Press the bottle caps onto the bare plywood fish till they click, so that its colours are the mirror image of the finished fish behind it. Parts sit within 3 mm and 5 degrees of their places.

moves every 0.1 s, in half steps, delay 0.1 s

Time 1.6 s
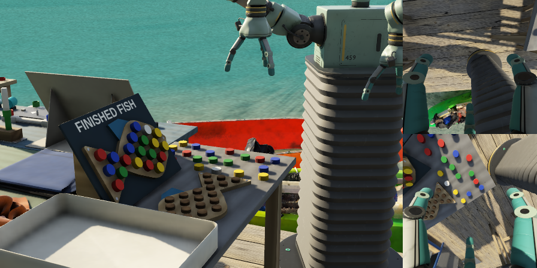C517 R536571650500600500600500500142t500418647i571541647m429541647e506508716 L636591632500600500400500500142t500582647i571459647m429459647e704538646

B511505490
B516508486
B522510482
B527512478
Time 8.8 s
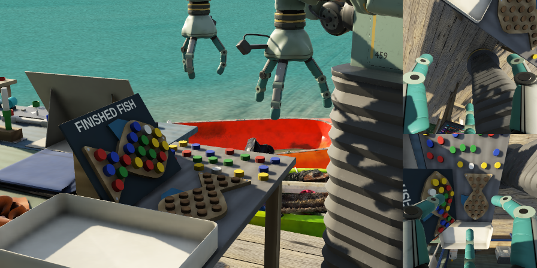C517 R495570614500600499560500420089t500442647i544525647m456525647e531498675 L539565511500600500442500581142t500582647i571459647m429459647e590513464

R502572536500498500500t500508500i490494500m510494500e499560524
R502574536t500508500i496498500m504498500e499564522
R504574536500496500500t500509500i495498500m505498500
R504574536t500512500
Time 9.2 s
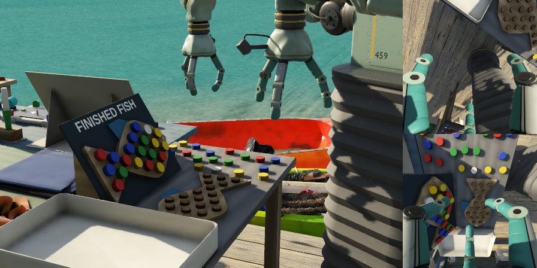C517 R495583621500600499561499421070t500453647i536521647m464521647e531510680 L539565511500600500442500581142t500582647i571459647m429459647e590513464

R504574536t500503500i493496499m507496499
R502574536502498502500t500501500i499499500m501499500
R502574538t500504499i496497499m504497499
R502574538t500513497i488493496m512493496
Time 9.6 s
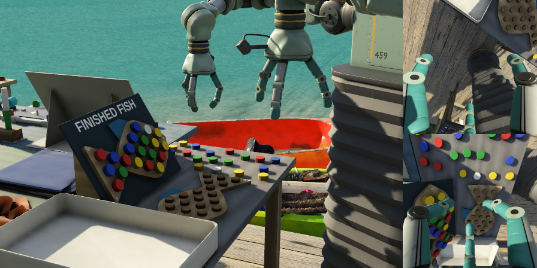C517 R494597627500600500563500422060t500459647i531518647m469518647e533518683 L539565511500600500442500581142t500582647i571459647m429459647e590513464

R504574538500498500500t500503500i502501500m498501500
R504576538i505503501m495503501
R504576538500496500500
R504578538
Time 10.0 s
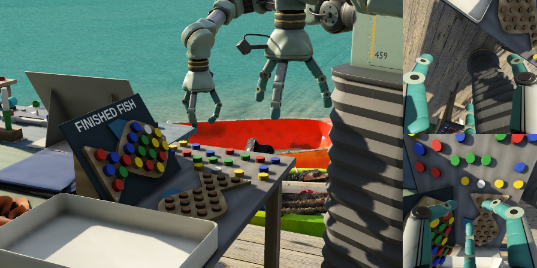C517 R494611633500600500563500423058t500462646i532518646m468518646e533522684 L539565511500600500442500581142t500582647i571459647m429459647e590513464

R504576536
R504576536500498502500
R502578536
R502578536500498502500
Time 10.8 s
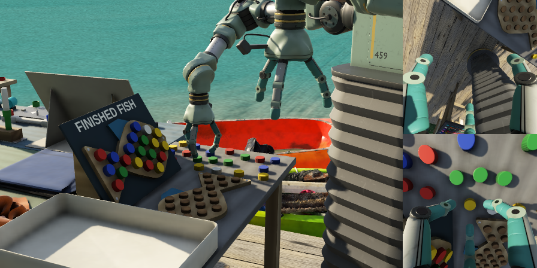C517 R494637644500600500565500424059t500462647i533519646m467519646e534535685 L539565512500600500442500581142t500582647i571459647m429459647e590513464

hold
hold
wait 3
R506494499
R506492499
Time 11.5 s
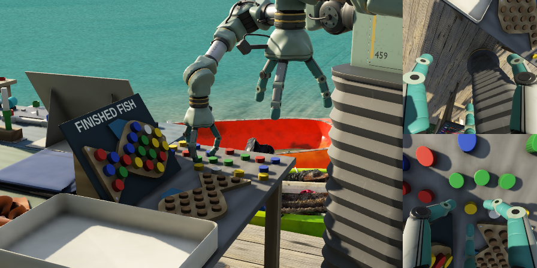C517 R494637644499600500565500424059t500462647i533519646m467519646e534536685 L539565511500600500442500581142t500582647i571459647m429459647e590513464

hold
hold
hold
R501502490500498498500
R498510480
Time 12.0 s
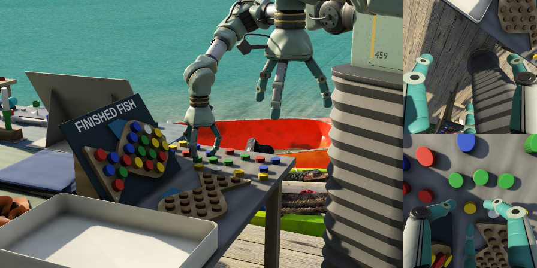C517 R494637644499600500565500424059t500462647i533519646m467519646e534536685 L539565511500600500442500581142t500582647i571459647m429459647e590513464

R498510480
hold
hold
R504496500
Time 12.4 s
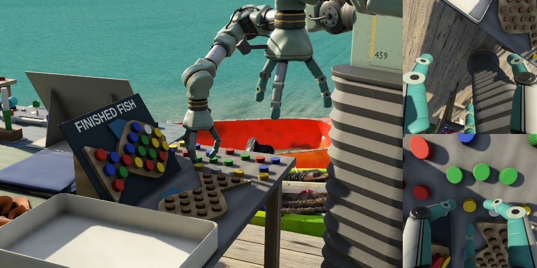C517 R493638642500600500566500425059t500462647i533519646m467519646e535541685 L539565511500600500442500581142t500582647i571459647m429459647e590513464

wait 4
R504498502
L504498500
hold
hold
R502518500t500504500i497498500m503498500
R502538498502500502500t500505500i496498500m504498500
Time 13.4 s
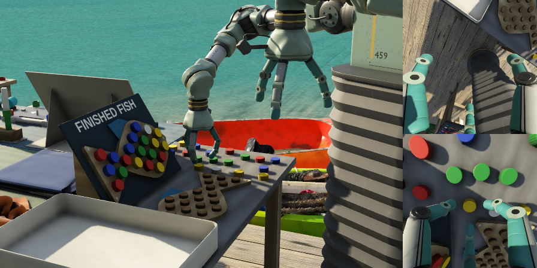C517 R493639642500600500566500425059t500462647i532519646m467519646e535542685 L539565511500600500442500581142t500582647i571459647m429459647e590513464

R504538498t500505500i496498500m504498500
R502520498t500506498i492496498m508496498
R502502500t500501500i499499500m501499500
hold
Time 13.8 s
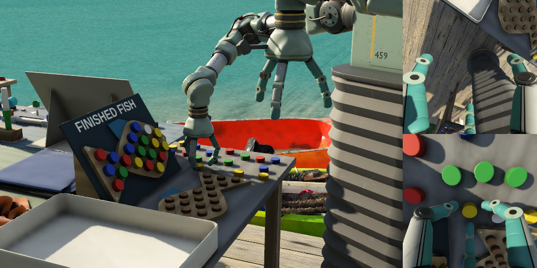C517 R493644641500600501566501425045t500469646i526515646m474515646e536548684 L539565511500600500442500581142t500582647i571459647m429459647e590513464

hold
hold
R504500500
R502506502
R502510500
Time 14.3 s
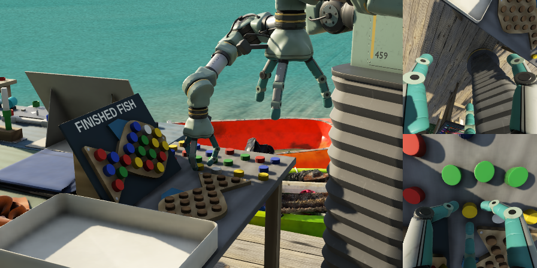C517 R493645641500600501566501425048t500468646i528516646m472516646e536549684 L539565511500600500442500581142t500582647i571459647m429459647e590513464

R502512502
R504510500
R504510500
R504496500
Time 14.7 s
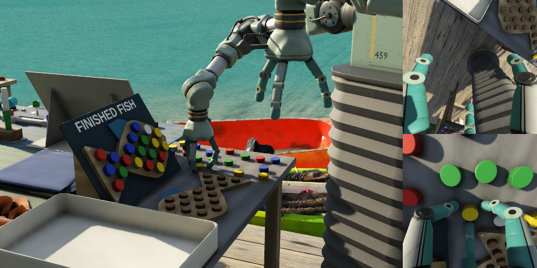C517 R493647641500600501566501425048t500468646i528516646m472516646e536550684 L539565511500600500442500581142t500582647i571459647m429459647e590513464

Ri500501501m499501501
hold
hold
hold
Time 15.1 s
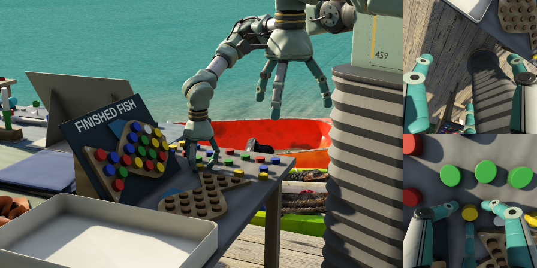C517 R493646641500600501566501425049t500467646i529516647m472516646e536550684 L538565512500600500442500581142t500582647i571459647m429459647e590513464

hold
R504494502t500505500i495497500m504498500
R506492501498500500500
R504492502t500505500i495497500m504497500
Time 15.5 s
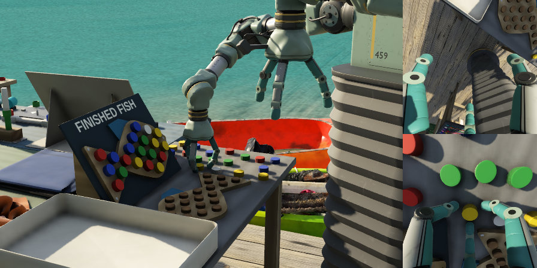C517 R493646641500600501566501425045t500470646i526515647m474515647e536549684 L539565511500600500442500581142t500582647i571459647m429459647e590513464

Rt500505500i495497500m504497500
Rt500505500i495497500m504497500
Rt500505500i495497500m504498500
Rt500505500i495497500m504498500
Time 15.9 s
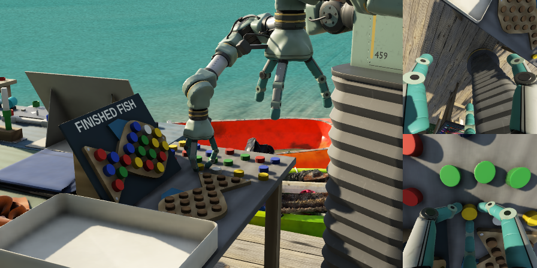C517 R493646642500600500566500425032t500476646i521512647m478512647e536549684 L539565511500600500442500581142t500582647i571459647m429459647e590513464

R504492500t500505500i495497500m504498500
R504472500t500502500i499500500m504498500
R503452494500498500500t500508496i488493494m511494495
R500448464500488500500t500517491i477487486m522487487
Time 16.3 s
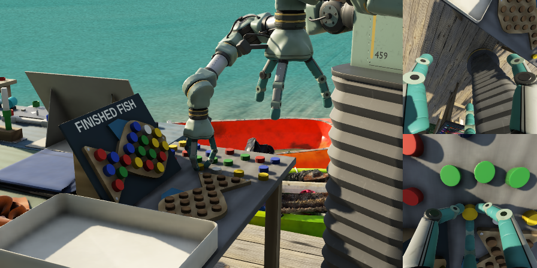C517 R493644641500600500566500425027t500479647i518511648m481511647e535546684 L539565511500600500442500581142t500582647i571459647m429459647e590513464

R500462426500478500500t500524487i469482478m529483479
R495478388500468500500i470483479
R489486370500462500500t500522488
R484488361500460500500m527484481
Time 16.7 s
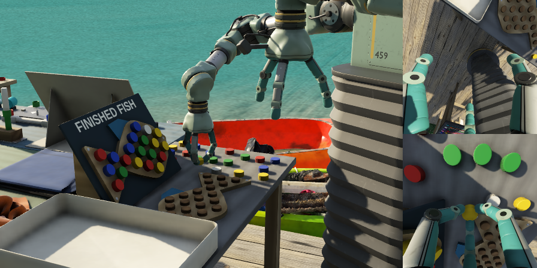C517 R493638629500600500575500434023t500481646i517509646m483510646e533555679 L539565511500600500442500581142t500582647i571459647m429459647e590513464

R478488358500458500500
R474490358500458502500
R472490360500458502500
R470492362500460502500
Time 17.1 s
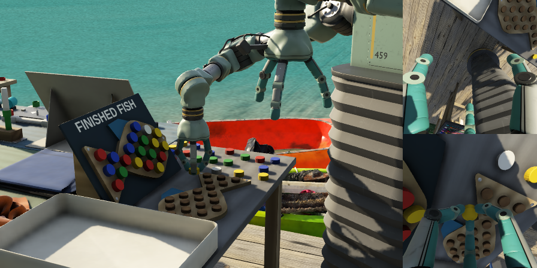C517 R488637604500600500589500455023t500481646i517509646m483510646e524568662 L539565511500600500442500581142t500582647i571459647m429459647e590513464

R468494363500460500500e441522374
R466496363500460500500e443506370
R466496363500458500500e445490367
R466498363498458502500e452488361
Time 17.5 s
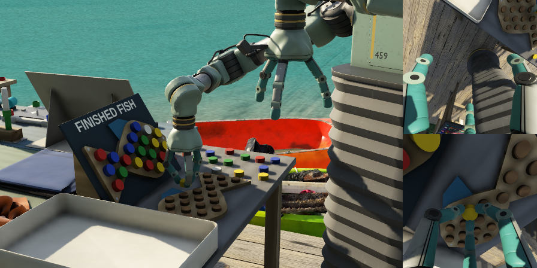C517 R483636581500600500597500478023t500481646i517509646m483510646e514570640 L539565511500600500442500581142t500582647i571459647m429459647e590513464

R471500364498460502500
R477502382498466502500e474488374
R483504407500474500500e484488395
R490502447500484500500
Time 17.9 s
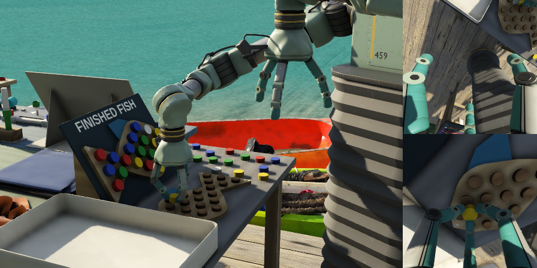C517 R477637558500600500600500501023t500481646i517509646m483510646e509567619 L539565511500600500442500581142t500582647i571459647m429459647e590513464

R497500476
hold
hold
hold
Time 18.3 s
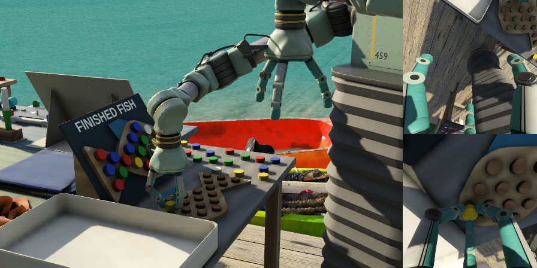C517 R476638553500600500600500506023t500481646i517509646m483510646e509567615 L539565511500600500442500581142t500582647i571459647m429459647e590513464

R502508500
R500522500
R500534502
R500536502
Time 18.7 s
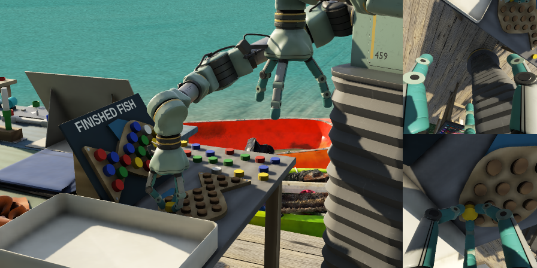C517 R476640553500600500600500506023t500481646i517509646m483510646e509569615 L539565511500600500442500581142t500582647i571459647m429459647e590513464

R502538502
R502536500
R504534502m526483482
R504532502
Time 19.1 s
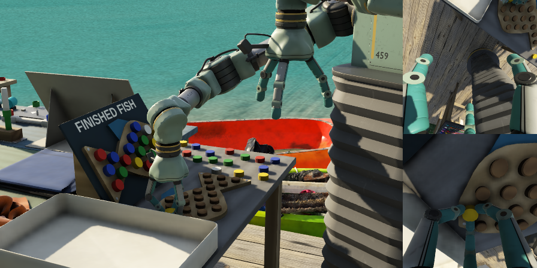C517 R476644553500600499600500505022t500482645i517510646m483511645e510570613 L539565512500600500442500581142t500582647i571459647m429459647e590513464

hold
hold
hold
R504512502t500516492i477487487m521487488
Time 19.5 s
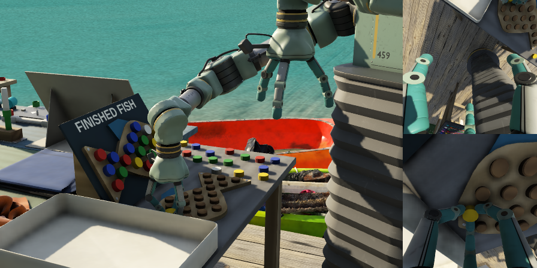C517 R476644553500600500600500505022t500482645i517510645m483511645e510570613 L539565511500600500442500581142t500582647i571459647m429459647e590513464

R504498502t500505498i492495497m508495497
R504494502t500499500i500500501m499500500
R504492502t500498500i501501500m498501500
R504492502t500497500i502501500m498501500
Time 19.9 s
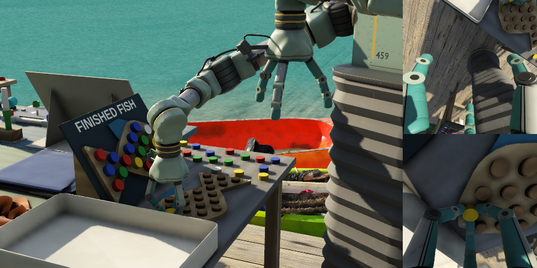C517 R475643553500600500600500506026t500480645i519511646m482512645e510570614 L538565511500600500442500581142t500582647i571459647m429459647e590513464

R504486502t500496500i502501499m497501500
R504468502t500492501i507503500m493503501
R509450505t500493501
R523454530t500495501i505503501m496501501
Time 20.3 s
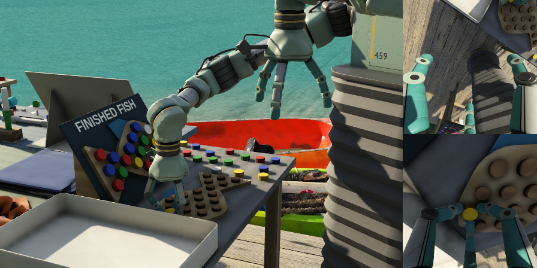C517 R476641554500600500600500506037t500474646i523513646m477514646e509568615 L539565511500600500442500581142t500582647i571459647m429459647e590513464

R543472560500498500500t500497500
R562490590t500498500m499500500
R572496607
R577498614
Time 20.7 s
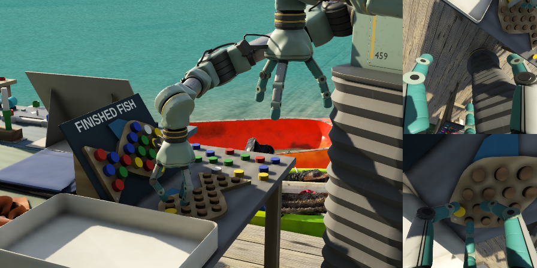C517 R483636564500600500600500507044t500470646i526515647m474515646e510566632 L539565511500600500442500581142t500582647i571459647m429459647e590513464

R580500616500498500500
R579502614
R579504614
R577504614
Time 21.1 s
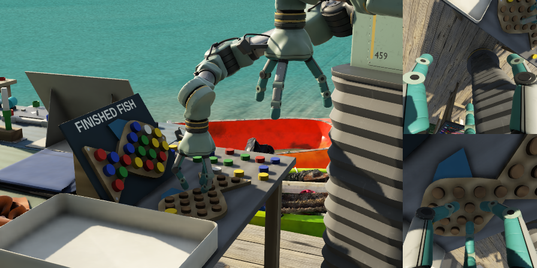C517 R496637584499600499600501507045t500470646i526515647m474515646e516563653 L539565512500600500442500581142t500582647i571459647m429459647e590513464

R578506616
R578506616502498500500
R579508614
R579508614
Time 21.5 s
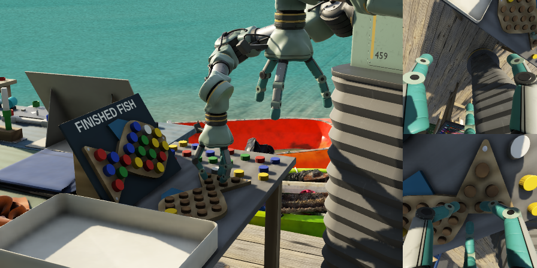C517 R508638604499600500600501508045t500470646i526515647m474515646e525555671 L539565512500600500442500581142t500582647i571459647m429459647e590513464

R577510610
R567510597
R553510577
R533506547
